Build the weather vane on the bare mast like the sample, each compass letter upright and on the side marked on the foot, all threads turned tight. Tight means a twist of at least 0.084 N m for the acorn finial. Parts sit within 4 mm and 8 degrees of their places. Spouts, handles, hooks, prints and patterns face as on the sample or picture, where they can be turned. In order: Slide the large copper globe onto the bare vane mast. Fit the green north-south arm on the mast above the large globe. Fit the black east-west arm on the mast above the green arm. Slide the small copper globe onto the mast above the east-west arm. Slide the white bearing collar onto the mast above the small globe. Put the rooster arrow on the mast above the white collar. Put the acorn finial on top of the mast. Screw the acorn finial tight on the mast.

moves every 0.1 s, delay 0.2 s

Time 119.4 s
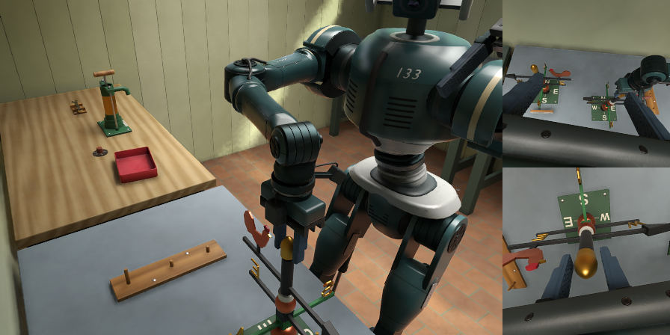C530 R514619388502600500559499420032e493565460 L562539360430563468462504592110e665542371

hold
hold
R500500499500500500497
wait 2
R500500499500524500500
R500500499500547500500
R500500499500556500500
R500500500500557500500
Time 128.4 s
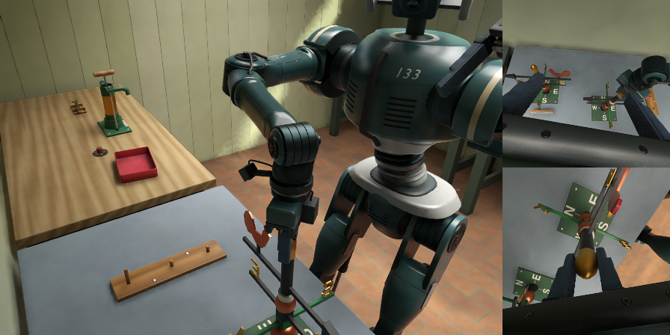C530 R513619388501600499544501590028e493561461 L561539360430563468462504592110e665542371

R502500499500523499500
R502500499500518499500
R502500499500510500500
hold
hold
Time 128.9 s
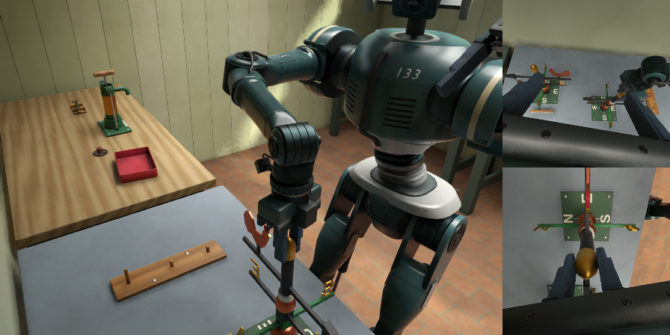C530 R513619388501600499575500567028e493561461 L561539360430563468462504592110e665542372

R500500500500500500500
hold
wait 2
R501500499500479500510
R502500499500459500500
R502500499500451500500
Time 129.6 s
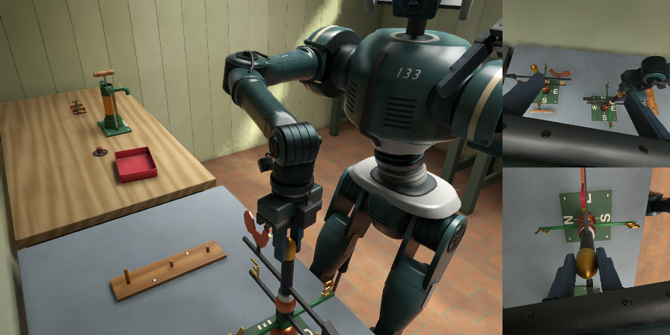C530 R513619388501600499574500568028e493561461 L562539360430563468462504592110e665542371

R501500500500451500500
R500500500500451500500
R500500500500451500500
R500500500500451500500
R500500500499451500500
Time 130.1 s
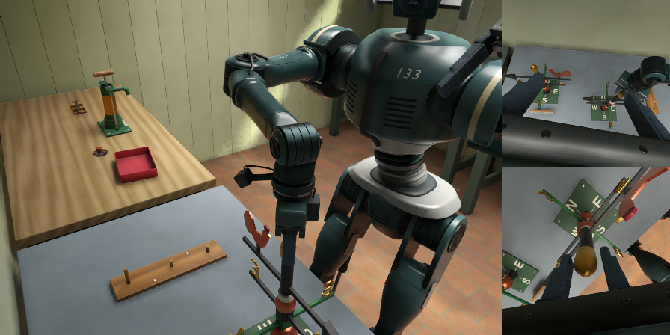C530 R514619388502600499494501600038e493562460 L562539360430563468462504592110e665542371

R500500500499451500500
R500500500500454500500
R500500500500471500500
R500500500500489500500
hold
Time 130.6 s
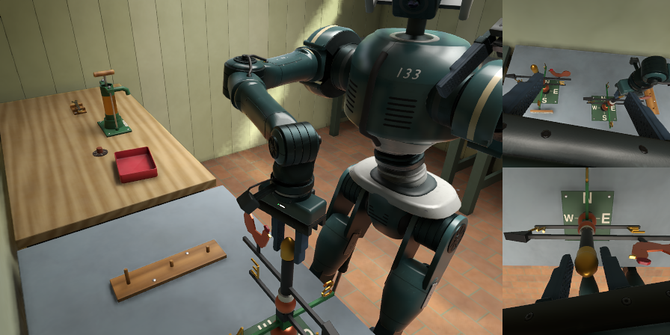C530 R514619388502600499421502561038e493563461 L562539360430563468462504592110e665542371

R500500500500500500488
hold
hold
hold
hold
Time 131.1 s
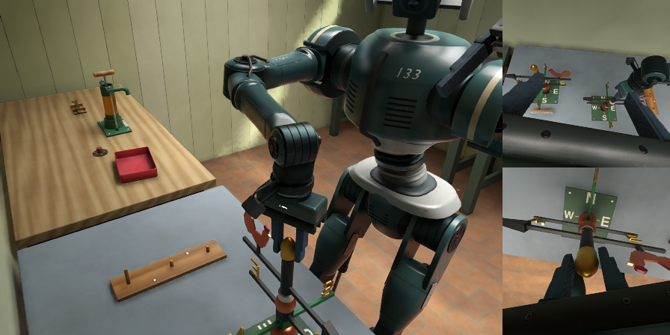C530 R514619388502600499418502558028e493563461 L562539360430563468462504592110e665542371

hold
R501500499500516500500
R501500499500533500500
R501500500500540500500
R501500500500540500500
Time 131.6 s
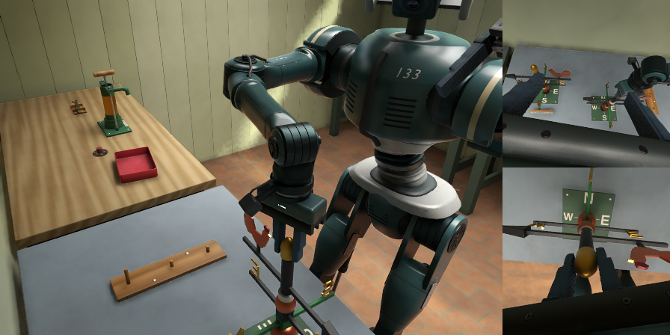C530 R514619388502600499433502575028e493563461 L561539360430563468462504592110e665542371

R501500500500540500500
R501500500500540500500
R501500500500539500500
R500500500500537499500
R500500500500532499500
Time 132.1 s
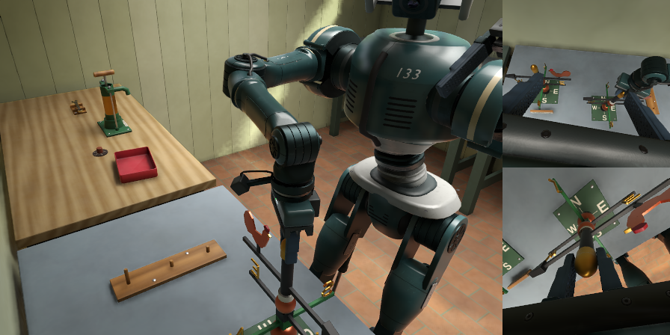C530 R514619388501600499500501600028e493562461 L561539360430563468462504592110e665542371

R500500500500524500500
R500500500500513500500
hold
R501500500500501500500
hold
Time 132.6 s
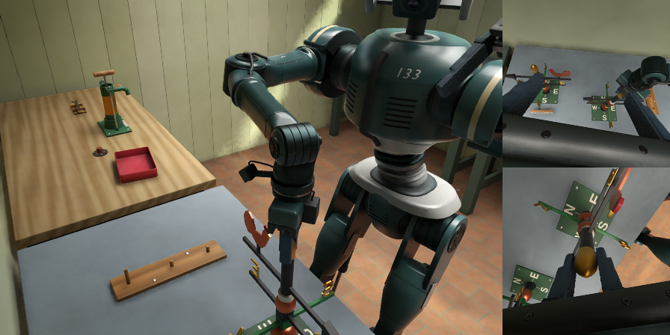C530 R514619388502600499535501594028e493561461 L562539360430563468462504592110e665542371

hold
R500500500500508500500
R500500500501518500500
R500500500501524500500
R500500500500526500497
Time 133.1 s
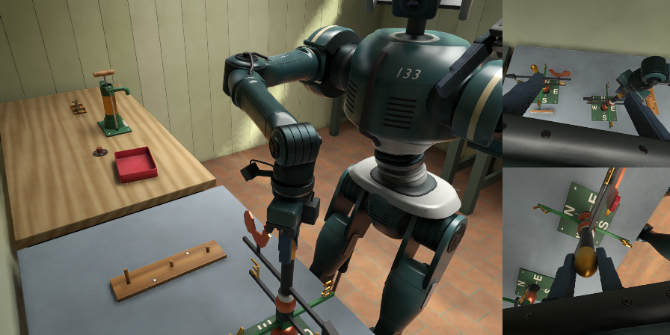C530 R514619388501600499547500588028e493561460 L562539360430563468462504592110e665542371

R501500500500523500500
R501500501500518499500
R501500501500510499500
hold
hold
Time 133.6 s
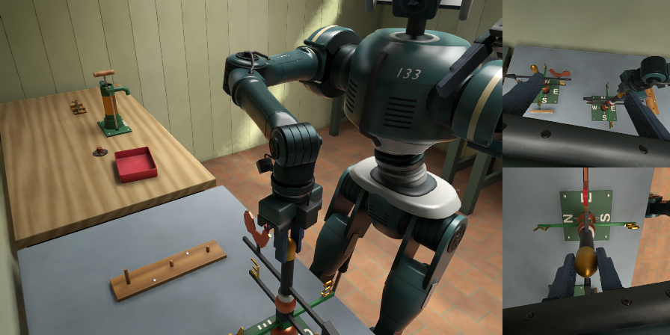C530 R514619388501600499575500566028e493561460 L562539360430563468462504592110e665542371

R501500501500480500510
R501500501500460500500
R500500500500451500500
R499500500500451500500
R500500500500451500500
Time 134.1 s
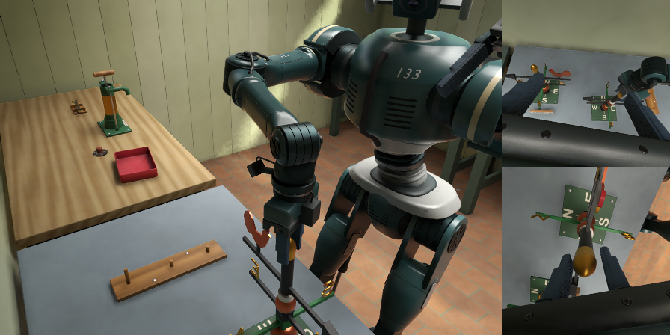C530 R514619388502600499538500592038e493561461 L562539360430563468462504592110e665542371

R500500500500451501500
R500500499500451501500
R500500500500451500500
R500500500500451500500
R500500500499454500500
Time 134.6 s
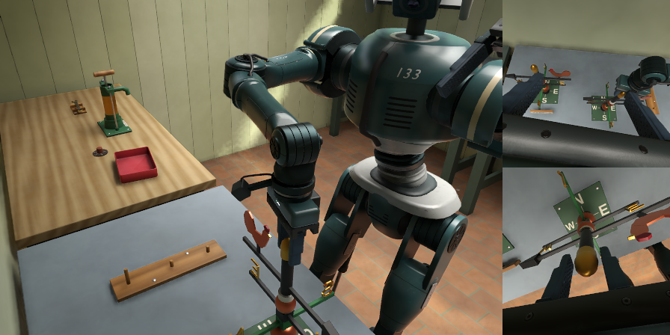C530 R514619388502600499451501587038e493562460 L562539360430563468462504592110e665542371

R500500500499470500500
R500500500500489500500
R500500500
R500500500500500500488
hold
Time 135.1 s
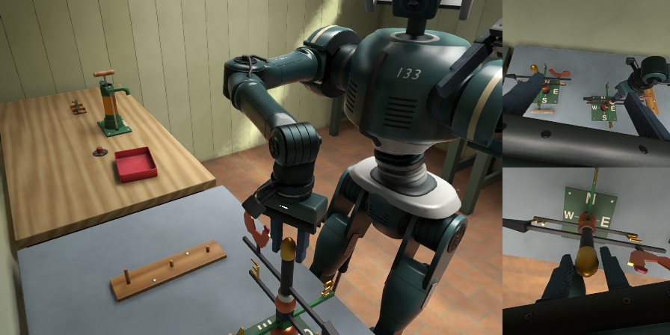C530 R514619388502600499419502558038e493563461 L562539360430563468462504592110e665542371

hold
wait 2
R501500499500500499497
hold
hold
R501500499500517500500
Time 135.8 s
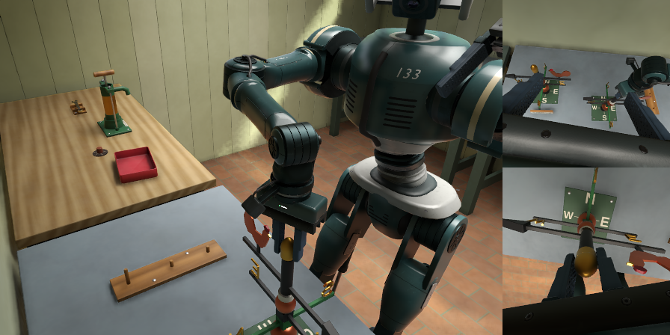C530 R514619388502600499419502558028e493563461 L562539360430563468462504592110e665542371

R501500499500533500500
R501500499500539500500
R501500500500540500500
R501500500500540500500
R500500500500540500500
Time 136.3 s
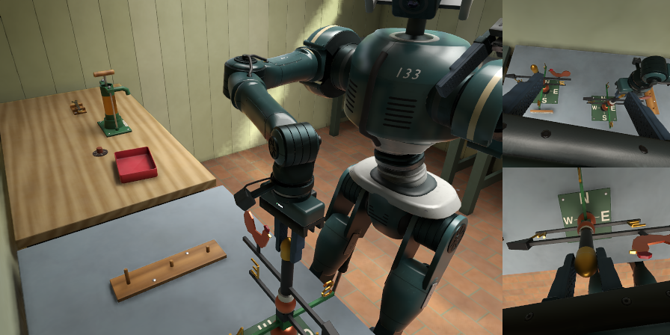C530 R514619388502600499451502587028e493562461 L562539360430563468462504592110e665542371

R500500500500539500500
R500500500500537500500
R500500500500531500500
R500500500500524499500
R500500500500513500500
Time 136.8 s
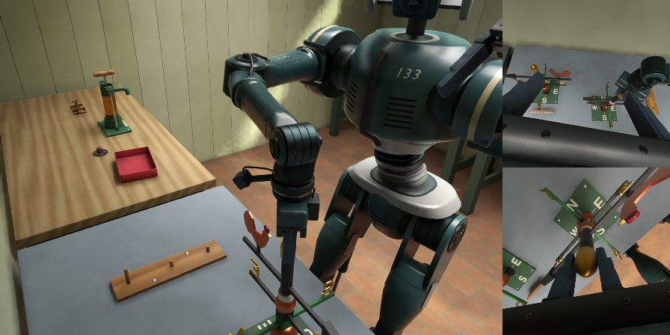C530 R514619388501600499519501598028e493561460 L562539360430563468462504592110e665542371

hold
hold
R500500500500509500500
R500500500500518500500
R500500500500524500500
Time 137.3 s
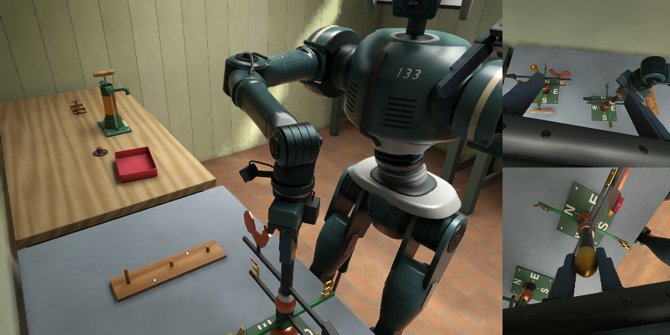C530 R514619388501600499536501593028e493561460 L562539360430563468462504592110e665542371

R500500500500526499500
R500500501500523499500
R500500501500518500500
R500500501501510500500
hold
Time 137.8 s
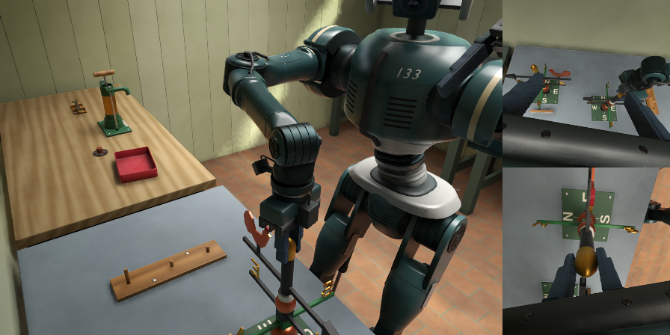C530 R514619388501600499571500570028e493561461 L562539360430563468462504592110e665542371

hold
R501500501500480500510
R501500501500460500500
R500500500500451500500
R499500499500451500500
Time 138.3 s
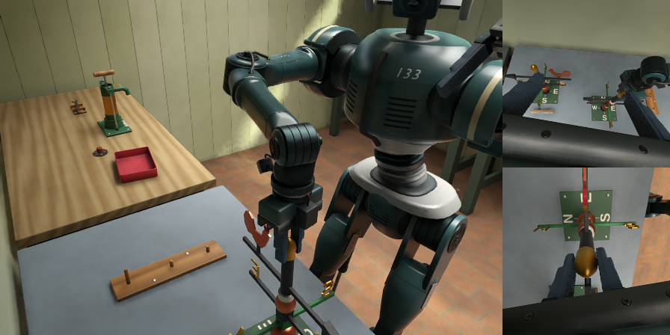C530 R514619388501600499561500579037e493561461 L562539360430563468462504592110e665542371

R500500499500451500500
R501500500500451500500
R500500500500452500500
R500500500499451500500
R500500500499451500500
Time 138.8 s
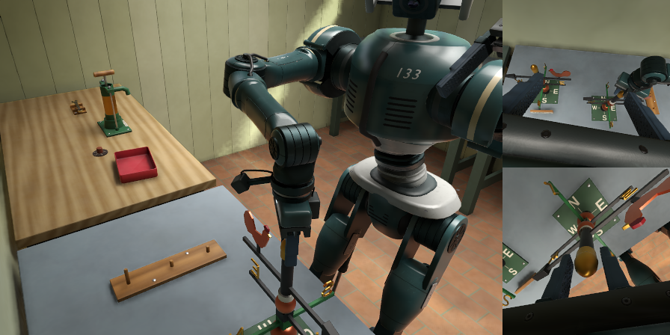C530 R514619388502600499476501597038e493562460 L562539360430563468462504592110e665542371

R500500500500454500500
R500500500500471500500
hold
hold
R500500500500500500488
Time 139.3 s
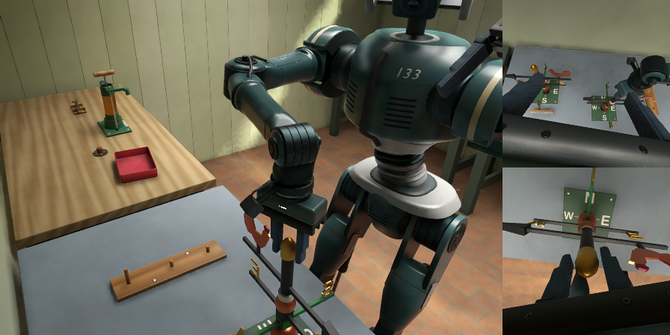C530 R514619388502600499419502559038e493563461 L562539360430563468462504592110e665542371

hold
hold
hold
hold
R501500500500500500497
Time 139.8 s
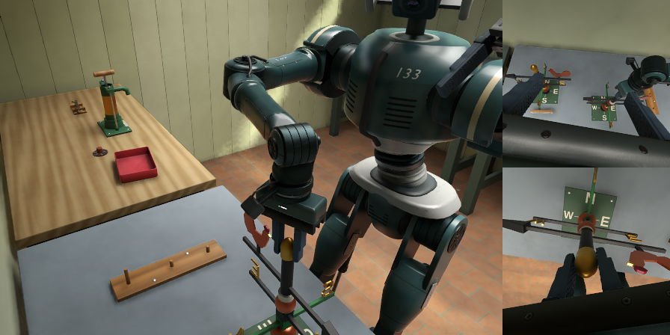C530 R514619388502600499419502558028e493563461 L561539360430563468462504592110e665542371

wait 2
R501500500500516500500
R501500500500532500500
R501500500500539500500
R501500500500540500500
R501500500500540500500
R501500500500539500500
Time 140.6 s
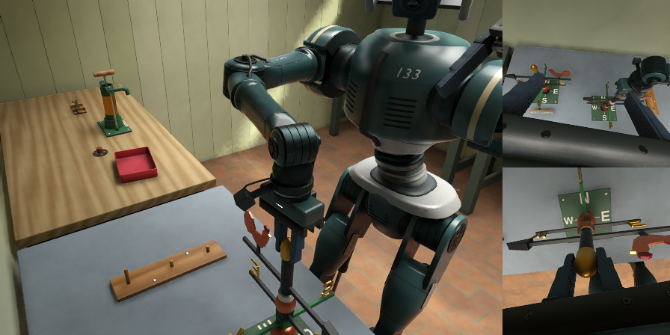C530 R514619388502600499452502588028e493562461 L561539360430563468462504592110e665542371

R501500500500539500500
R501500500500537500500
R501500500500531500500
R501500500500524499500
R501500500500513499500
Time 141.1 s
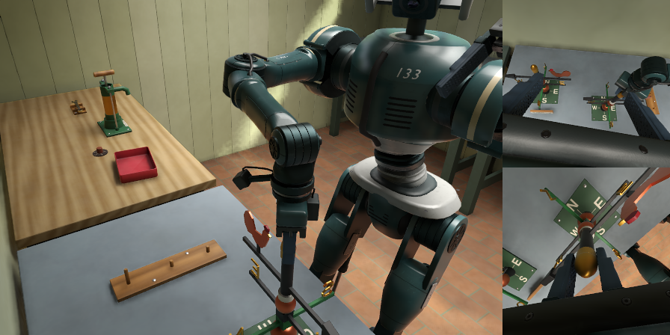C530 R514619388501600499520501598028e493562461 L561539360430563468462504592110e665542371

hold
hold
R501500500501508500500
R501500500501517500500
R501500500500524500500
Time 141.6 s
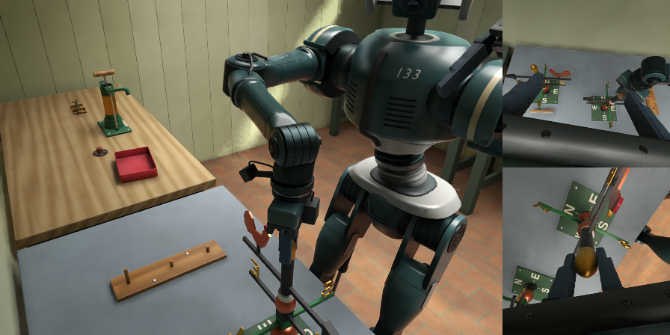C530 R514619388502600499537501593028e493561460 L561539360430563468462504592110e665542371

R501500500500526500500
R501500500500523500500
R501500500500518500500
R501500500500510499500
hold
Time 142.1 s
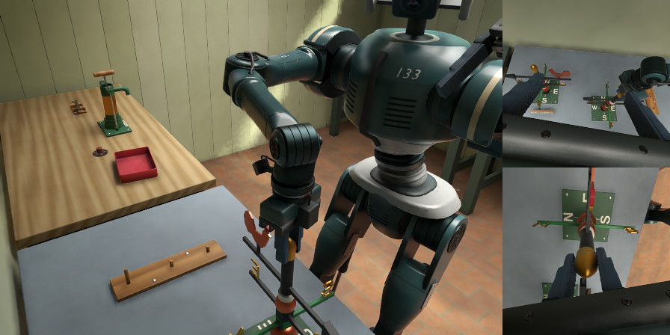C530 R514619388501600499571500570028e493561460 L561539360430563468462504592110e665542371

hold
R501500500500480500510
R501500500500460500500
R500500501500451500500
R499500500500451500500
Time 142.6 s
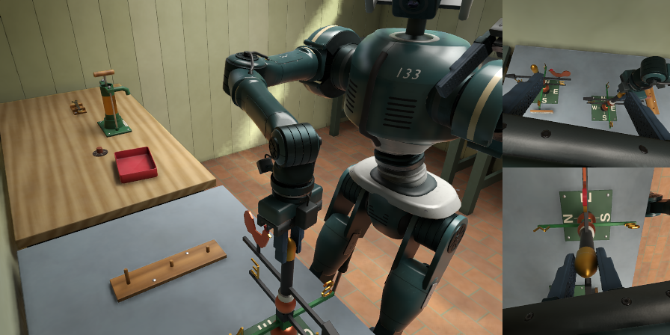C530 R514619388501600499561500579035e493561460 L562539360430563468462504592110e665542371

R499500500500451500500
R500500500500451501500
R500500500499451501500
R500500500500451500500
R500500500500451500500
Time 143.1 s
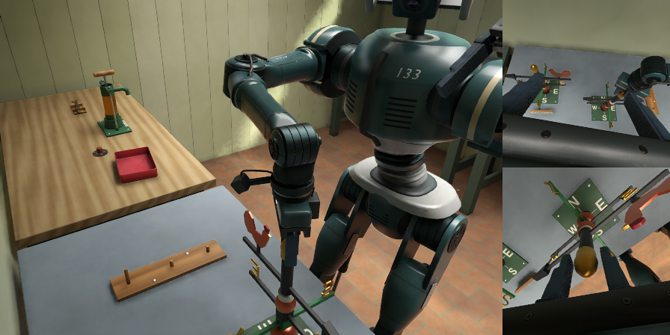C530 R514619388501600499476501597038e493562461 L562539360430563468462504592110e665542371

R500500500500454500500
R500500500500471500500
hold
hold
R500500500500500500488
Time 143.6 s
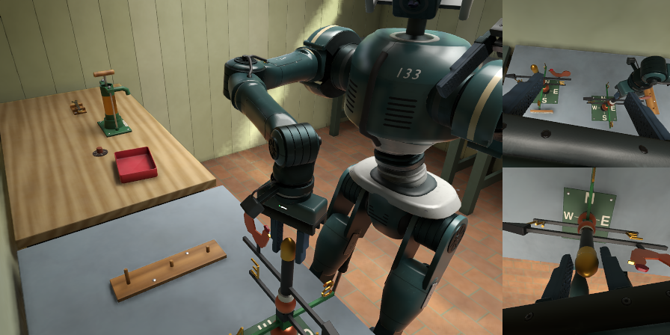C530 R514619388502600499419502559038e493563460 L562539360430563468462504592110e665542371

hold
hold
hold
hold
hold
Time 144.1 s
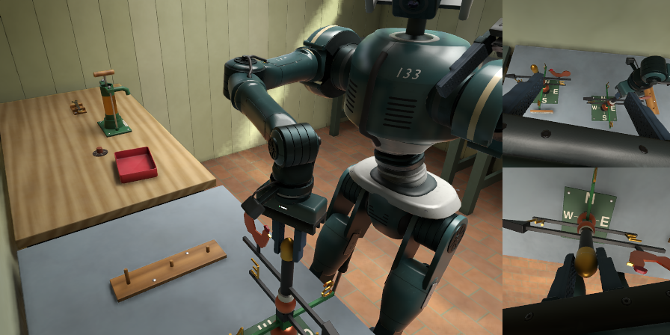C530 R514619388502600499419502558028e493563460 L562539360430563468462504592110e665542371

R501500499500516500500
R501500499500532500500
R501500499500539500500
R501500500500540500500
R501500500500541500500
R501500500500540500500
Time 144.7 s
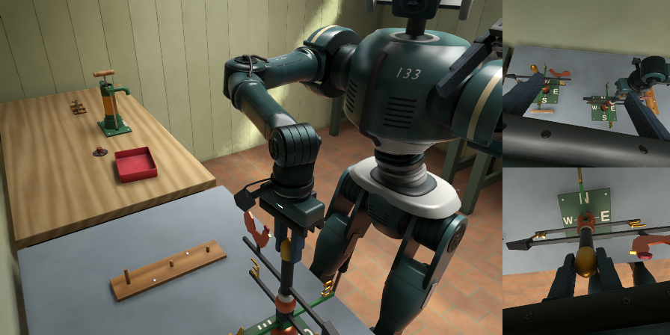C530 R514619388502600499451501587028e493563460 L561539360430563468462504592110e665542371

R501500500500539500500
R501500500500537500500
R501500500500531500500
R501500500500524500500
R501500500500513500500
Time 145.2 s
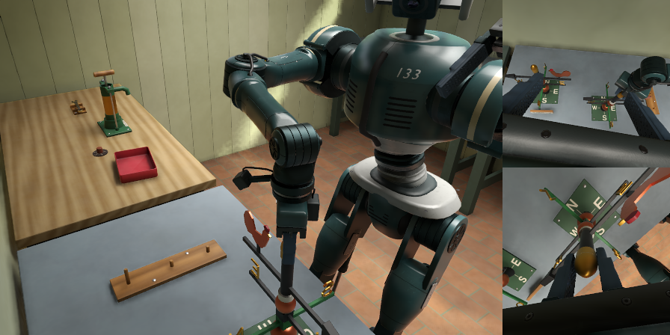C530 R514619388501600499520501598028e493562460 L561539360430563468462504592110e665542371

hold
hold
R501500500500508500500
R501500500500517499500
R501500500500524499500
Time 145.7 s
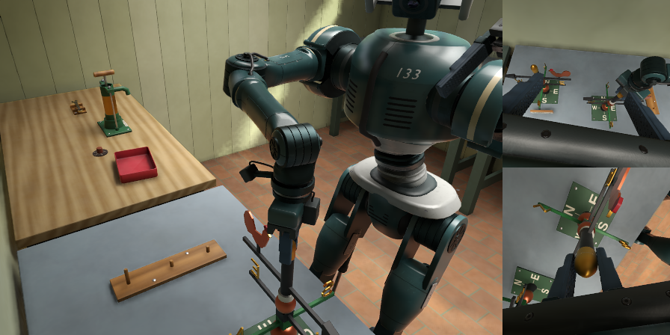C530 R514619388501600499537500593028e493561460 L561539360430563468462504592110e665542371

R500500500500526500500
R500500500500523500500
R501500501500518500500
R501500501500510500500
hold
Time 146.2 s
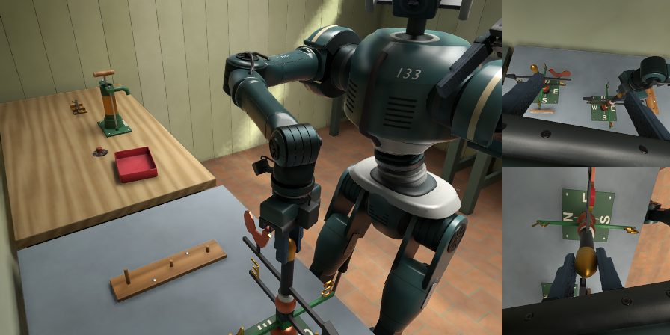C530 R514619388501600499571500570028e493561460 L562539360430563468462504592110e665542371

hold
R501500501500480500510
R501500501500460500500
R501500500500451500500
R499500500500450500500
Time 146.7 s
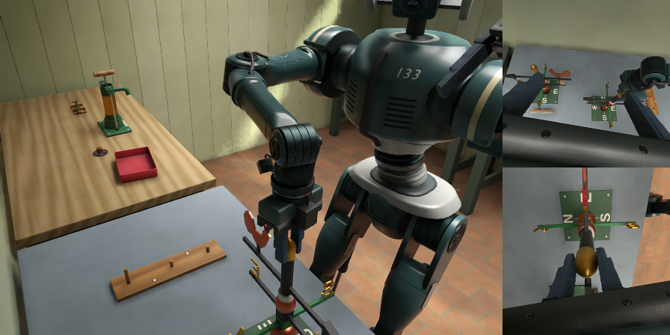C530 R514619388502600499562500578033e493561461 L562539360430563468462504592110e665542371

R499500500500450500500
R499500500500451501500
R500500500499451501500
R501500500499451500500
R500500500500450500500
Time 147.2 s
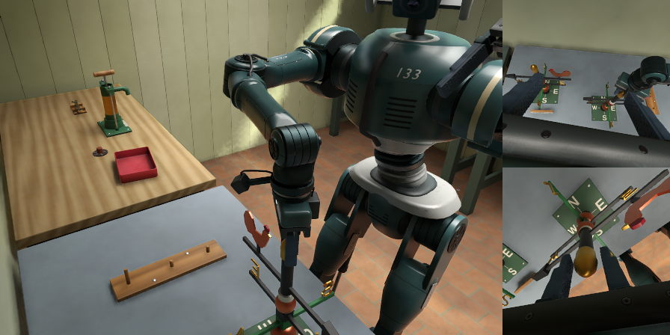C530 R514619388501600499477501597038e493562461 L562539360430563468462504592110e665542371

R500500500500454500500
R500500500500471500500
R500500500
hold
R500500500500500500488
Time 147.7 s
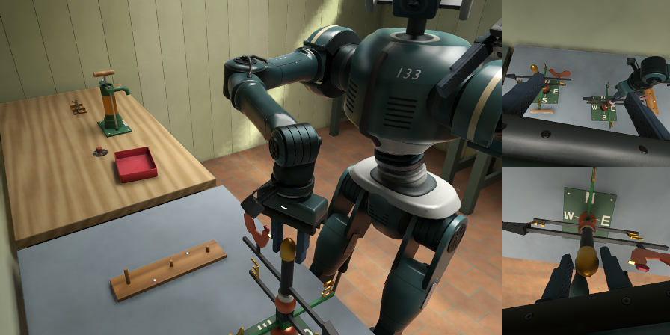C530 R514619388502600499419502558038e493563461 L562539360430563468462504592110e665542371

hold
hold
hold
hold
R501500499500500500497
hold
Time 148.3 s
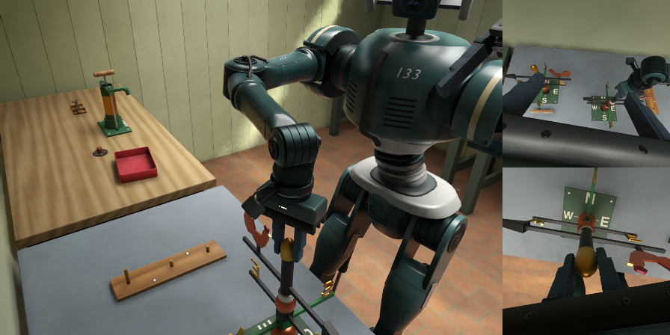C530 R514619388502600499419502558028e493563461 L561539360430563468462504592110e665542371

hold
R501500499500516500500
R501500499500533500500
R501500499500539500500
R501500499500540500500
R501500500500540500500
R500500500500540500500
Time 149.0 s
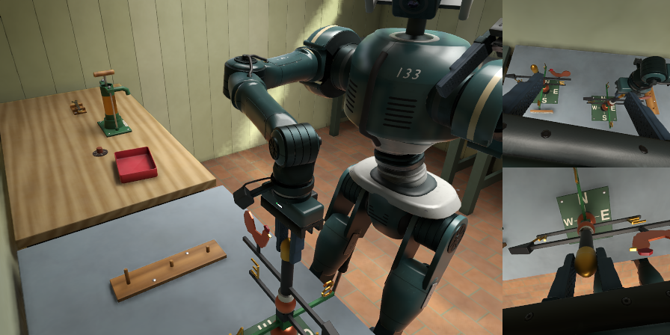C530 R514619388502600499457502590028e493563460 L562539360430563468462504592110e665542371

R500500500500540499500
R500500500500538500500
R500500500500532500500
R500500500500524500500
R500500500500513500500
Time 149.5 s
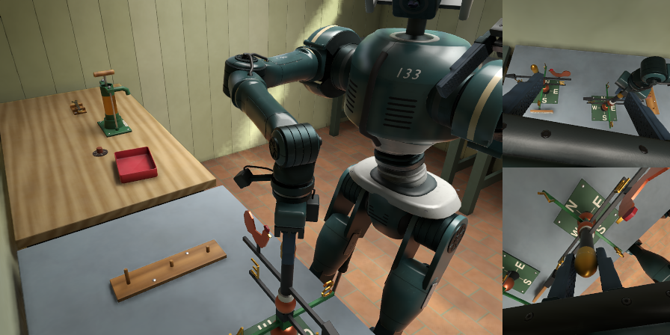C530 R514620388501600499524501597028e493562460 L562539360430563468462504592110e665542371

hold
hold
R500500500500509500500
R500500500500518500500
R500500500500524500500
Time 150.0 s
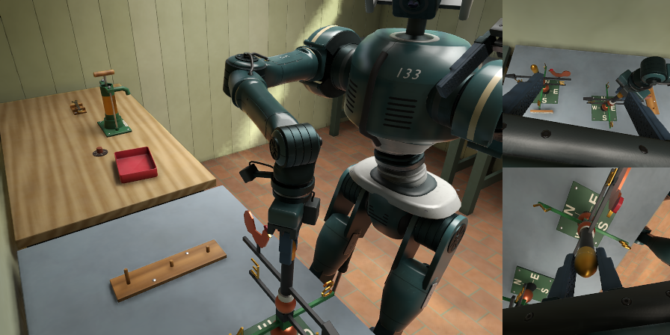C530 R514620388501600499540500592028e493561460 L562539360430563468462504592110e665542371

R500500501500527500500
R499500501500525499500
R500500501501520499500
R499500502501512500500
hold
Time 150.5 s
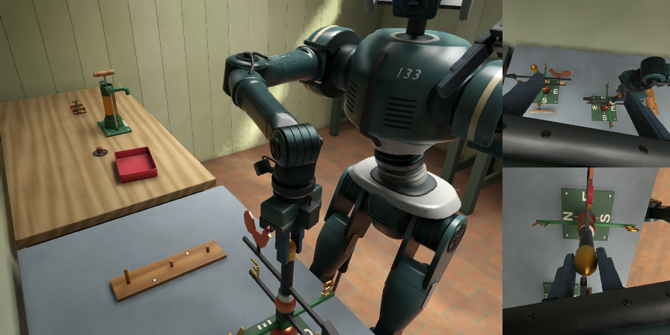C530 R514620387502600499572500570028e493561460 L562539360430563468462504592110e665542371

hold
R500500501500502500517
hold
hold
hold
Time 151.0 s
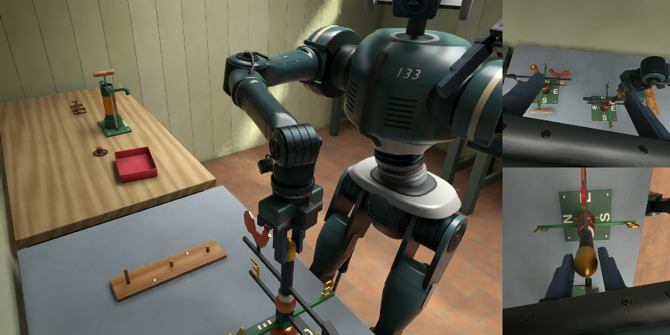C530 R514619388501600499575500566041e493561460 L562539360430563468462504592110e665542371

R500499500
R500493500
R500486500500499500500
R500477500500496500500
R500470500500493500500
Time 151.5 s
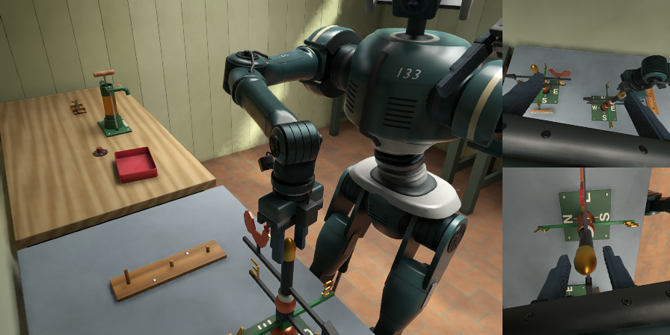C530 R514617388501600499575499566045e493559461 L562539360430563468462504592110e665542371

R501470505500490500500
R503475510500487500520
R505483519501483500500
R508491528501481500500
R509497535501479500500
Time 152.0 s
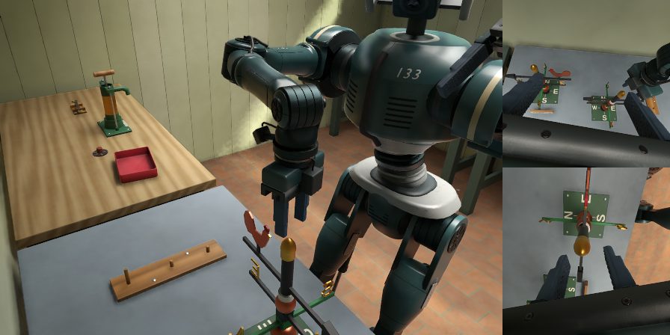C530 R515603392501600499559500580056e492553464 L562539360430563468462504592110e665542371

R509500538500478499500
R509501535500481499500
R509500531501485499500
R507500523501490500500
R504500515501495500500
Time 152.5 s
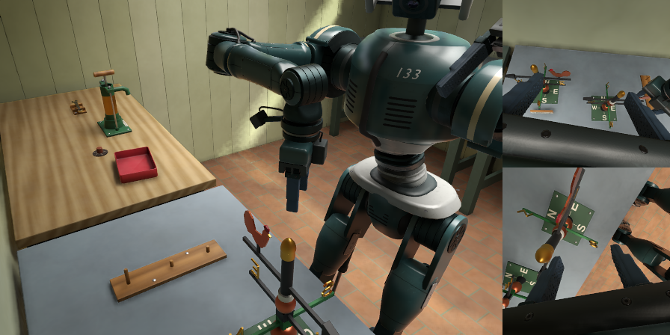C530 R520602410502600500528500596065e482552476 L562539360429563468462504592110e665542371

R502500507
hold
R500500500500500500500
hold
hold
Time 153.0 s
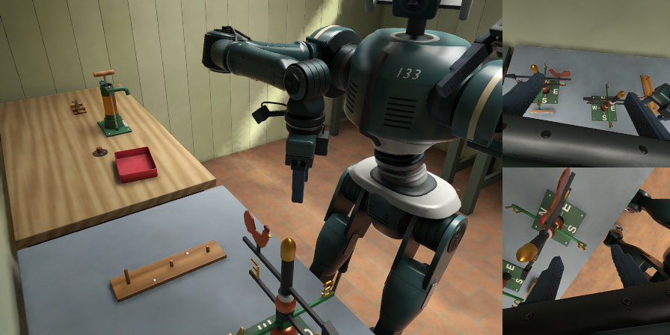C530 R521602414501600500524499597065e481552478 L562539360430563468462504592110e665542371

hold
hold
hold
hold
hold
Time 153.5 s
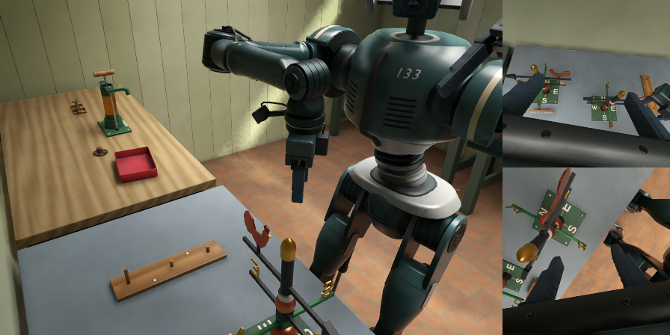C530 R521602414501600500524499597065e481552478 L562539360430563468462504592110e665542371

done
